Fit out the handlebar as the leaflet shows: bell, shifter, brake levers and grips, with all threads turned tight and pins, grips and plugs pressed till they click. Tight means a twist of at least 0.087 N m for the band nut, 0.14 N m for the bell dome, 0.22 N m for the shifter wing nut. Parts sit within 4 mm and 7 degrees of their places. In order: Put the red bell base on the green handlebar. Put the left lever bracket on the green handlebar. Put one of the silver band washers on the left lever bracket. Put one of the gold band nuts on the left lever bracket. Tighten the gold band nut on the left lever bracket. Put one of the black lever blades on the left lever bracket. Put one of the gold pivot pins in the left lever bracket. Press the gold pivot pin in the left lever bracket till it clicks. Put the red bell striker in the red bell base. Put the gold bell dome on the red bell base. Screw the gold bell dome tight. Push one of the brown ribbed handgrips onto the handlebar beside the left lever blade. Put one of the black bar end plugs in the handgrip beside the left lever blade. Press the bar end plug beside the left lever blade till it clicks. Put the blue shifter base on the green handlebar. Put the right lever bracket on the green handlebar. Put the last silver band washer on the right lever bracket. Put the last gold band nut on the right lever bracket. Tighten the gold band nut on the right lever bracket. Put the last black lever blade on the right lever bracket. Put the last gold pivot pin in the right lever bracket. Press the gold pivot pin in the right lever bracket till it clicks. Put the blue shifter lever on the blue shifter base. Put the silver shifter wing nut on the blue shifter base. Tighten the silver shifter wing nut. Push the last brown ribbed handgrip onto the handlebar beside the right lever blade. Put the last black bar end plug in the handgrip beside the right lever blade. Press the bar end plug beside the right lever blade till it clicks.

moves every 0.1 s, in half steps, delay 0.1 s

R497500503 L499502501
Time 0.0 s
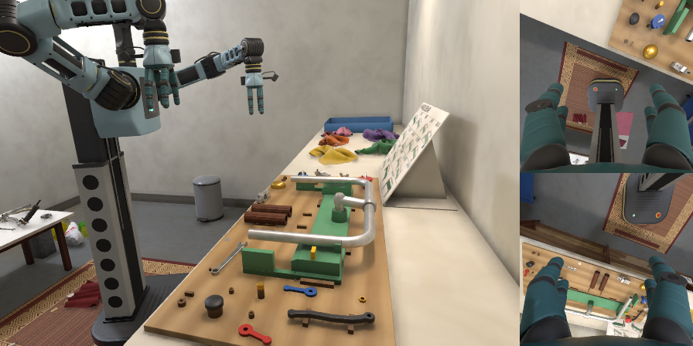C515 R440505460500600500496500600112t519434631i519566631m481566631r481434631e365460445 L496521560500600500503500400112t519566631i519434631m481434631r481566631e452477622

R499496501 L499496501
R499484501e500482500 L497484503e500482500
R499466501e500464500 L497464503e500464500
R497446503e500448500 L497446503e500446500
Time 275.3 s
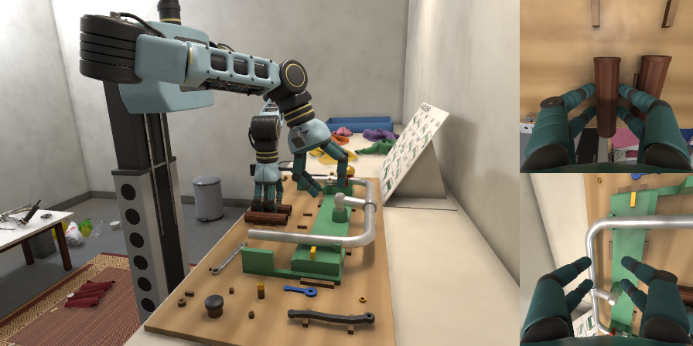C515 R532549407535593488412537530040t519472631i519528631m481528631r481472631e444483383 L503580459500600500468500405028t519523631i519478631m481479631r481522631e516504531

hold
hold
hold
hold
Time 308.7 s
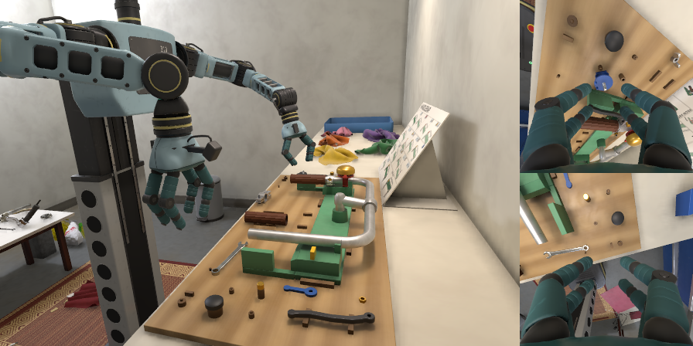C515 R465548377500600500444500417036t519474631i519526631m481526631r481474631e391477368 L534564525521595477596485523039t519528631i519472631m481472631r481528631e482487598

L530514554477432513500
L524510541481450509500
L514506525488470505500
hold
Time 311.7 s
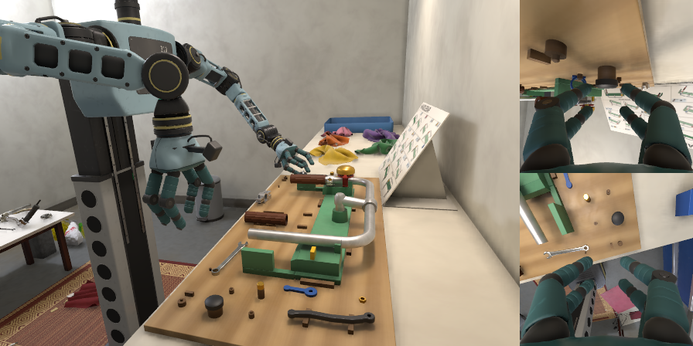C515 R465548377500600500444500417036t519474631i519526631m481526631r481474631e391476368 L538575538557550435575500566039t519528631i519472631m481472631r481528631e465493608

hold
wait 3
Lt500498500i500501500m500501500r500498500
Lt500495500i500505500m500505500r500495500
Lt500495500r500495500
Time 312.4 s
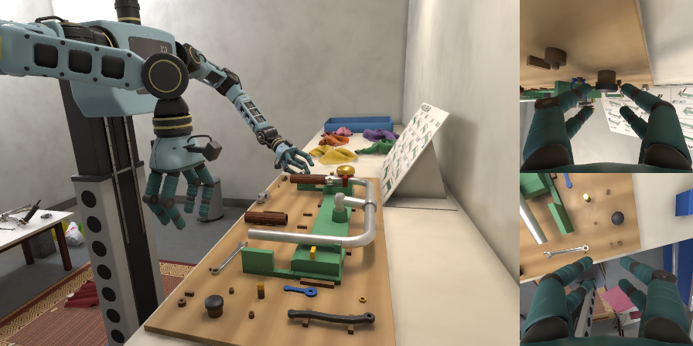C515 R465548377500600500444500417036t519474631i519526631m481526631r481474631e391476368 L538576538557550435575500566039t519527631i519472631m481472631r481528631e465494608

Lt500495500i500505500m500505500r500495500
Lt500496500i500505500m500505500r500495500
Lt500495498i500507498m500507498r500492498
Lt500486495i500522492m500521493r500479492
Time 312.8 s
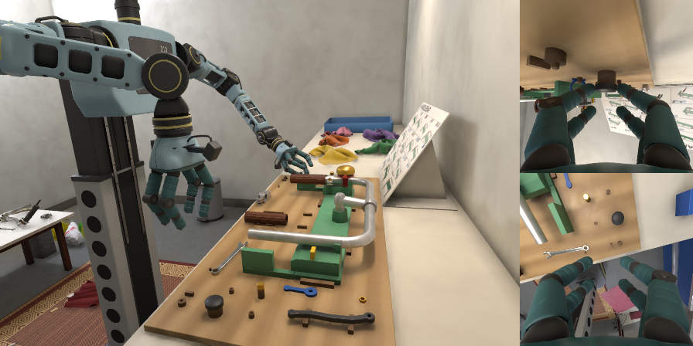C515 R465548377500600500444500417036t519474631i519526631m481526631r481474631e391476368 L538576538557550435575500566028t519521631i519477631m481478631r481522631e465494608

Lt500479490i500532484m500530485r500470484
Lt500482493i500527488m500520490r500480490
Lt500487496i500521492m500505498r500495498
Lt500491498i500516495m500499501r500501501
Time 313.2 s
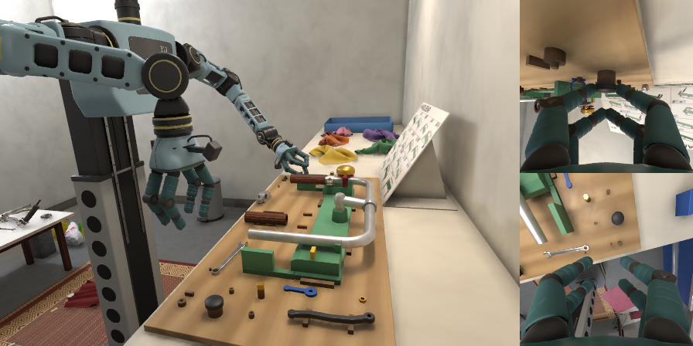C515 R465548377500600500444500417036t519474631i519526631m481526631r481474631e391476368 L538576538557550435575500566023t519519630i519479631m481494625r481505625e465494608

Lt500494498i500512496m500496502r500504502
Lt500495499i500508498m500493503r500507503
Lt500497499i500506498m500492503r500508503
Lt500498500i500504499m500492503r500508503
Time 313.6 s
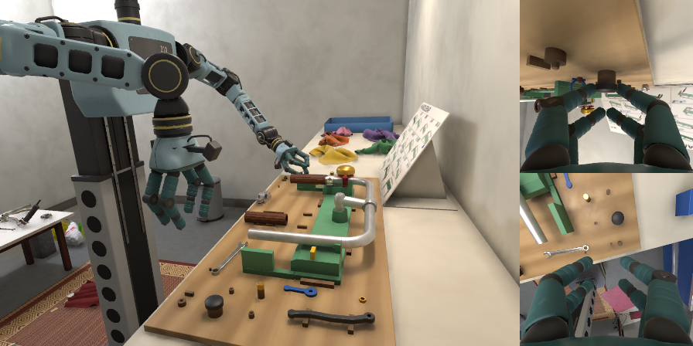C515 R465548377500600500444500417036t519474631i519526631m481526631r481474631e391476368 L538576538557550435575500566025t519520630i519479631m481490627r481509627e465494608

Lm500495501
L499500501t500496499i500507498m500499500r500501500
L499496501t500494499i500508498m500502499r500498499
L499488501t500494498i500509497m500503498r500496498
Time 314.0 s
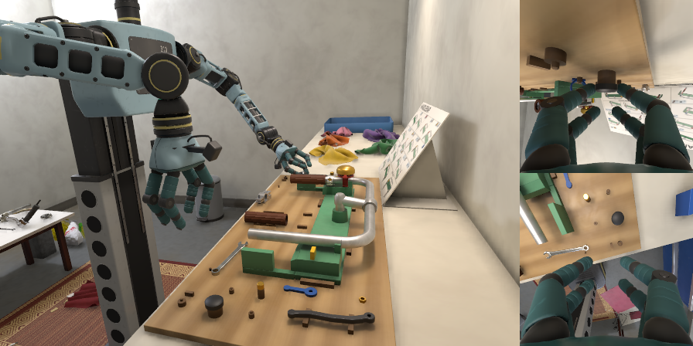C515 R465548377500600500444500417036t519474631i519526631m481526631r481474631e391476368 L538576538557550435575500566026t519521631i519479631m481484630r481516630e465494608

L497480500t500494498i500510497m500504499r500496499
L496474498503502497500i500509497m500502499r500498499
L493470495510506493500
L491468490516510488500t500495498m500499500r500501500
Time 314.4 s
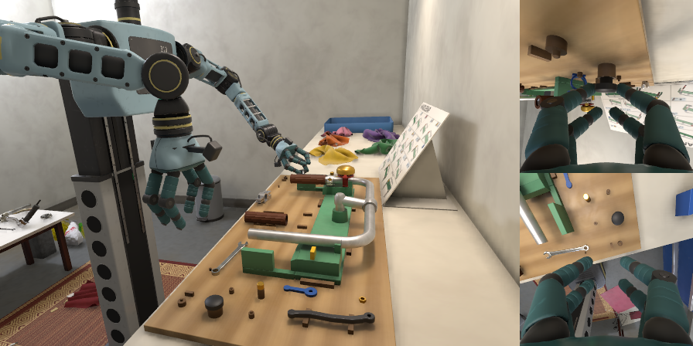C515 R465548377500600500444500417036t519474631i519526631m481526631r481474631e391476368 L537573538557550435575500566025t519520631i519479631m481487628r481512628e464492609

L489470485525514483500t500496499i500508498
L485474481528518480500t500495498i500509497
L483476478529520479500t500492498i500513496m500504499r500496499
L480474475532524476500t500490497i500515495m500507498r500494498
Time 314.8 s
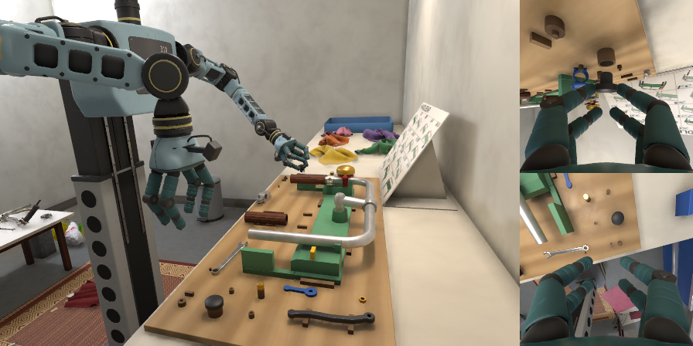C515 R465548377500600500444500417036t519474631i519526631m481526631r481474631e391476368 L536568537557553438578487561025t519520630i519479631m481486628r481513628e463489610

L479472474538526473500i500517494m500507497r500493497
L477472472544528471500t500492498i500515495m500503499r500497499
L474474472549530471500t500494498i500512496m500498501r500502501
L466474469559540467500t500495499i500509497m500494502r500505502
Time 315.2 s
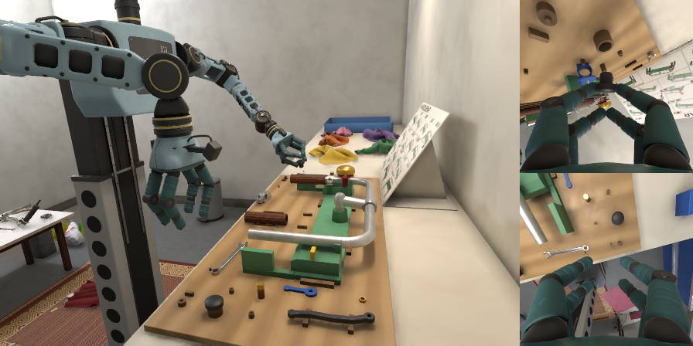C515 R465548377500600500444500417036t519474631i519526631m481526631r481474631e391476368 L534564532557556440582465545024t519520630i519479631m481492626r481507626e464485611

L458476463570550463500t500497499i500507498m500493502r500507502
L450482457577560460500i500506498m500493502r500506502
L444490454580564460500m500496501
L441496453581568461500t500493498i500511496m500503499r500498499e525510488
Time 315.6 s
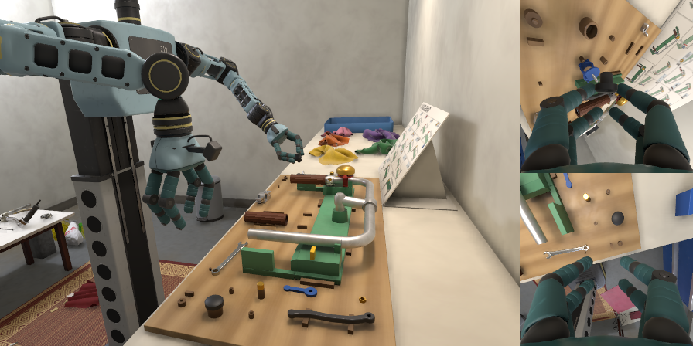C515 R465548377500600500444500417036t519474631i519526631m481526631r481474631e391476368 L529559527556565448579439509026t519520631i519479631m481486628r481513628e464483611

L443498455581570461500t500489497i500517494m500510497r500491497
L444498456580572462500t500488496i500519493m500512495r500488495
L444500456578574467500r500491496
L444500454578576469500t500491497i500515495m500501500r500499500
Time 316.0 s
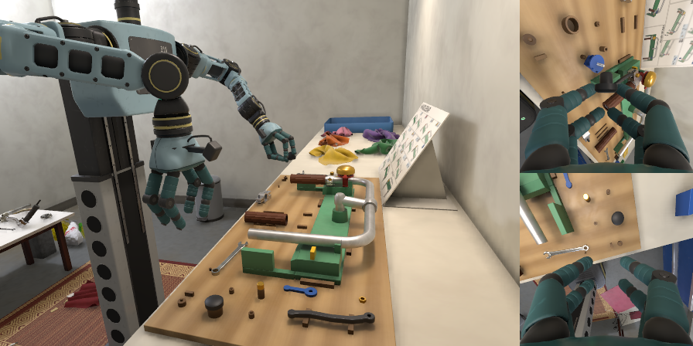C515 R465548377500600500444500417036t519474631i519526631m481526631r481474631e391476368 L520559520554574459557432454024t519520630i519479630m481492626r481507626e469485608

L446502452578576472500t500494498i500511497m500496502r500504502e563528448
L451514453576578476500t500496499i500509498m500493503r500506503
L461530452576578479500t500497499i500507498m500493502r500507502
L475556449572576483500t500497500i500506498m500494502r500506502
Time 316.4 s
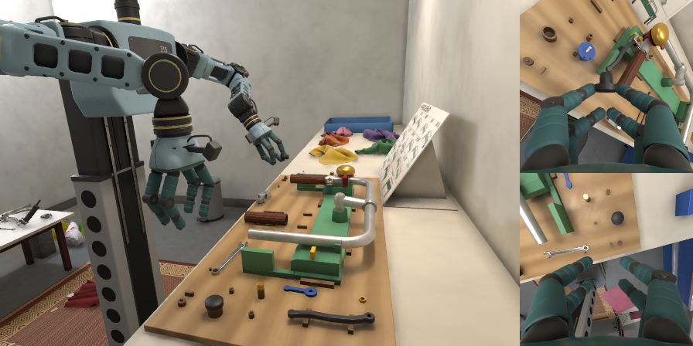C515 R465548377500600500444500417036t519474631i519526631m481526631r481474631e391476368 L511559512551581470519455413025t519520630i519479631m481490627r481509627e478490601

L488572449566572486500t500496499i500507498m500497501r500503501e574536400
L498574456553558490500t500493498i500511496m500503499r500497499e564522407
L500560467537544493500t500491497i500513496m500506498r500494498e553500422
L501538480521526497500t500490498i500514496m500507498r500493498e536490445
